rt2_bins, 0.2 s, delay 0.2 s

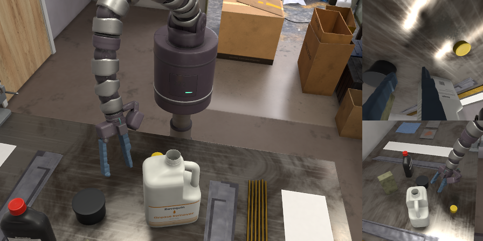R 557 -187 981, 32 24 -92, -67 74 -4, 79. Camera 1402 9 1951, -75 -1 -66, -5 100 5

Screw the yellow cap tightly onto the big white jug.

0 96 144 122 111 141 160 81
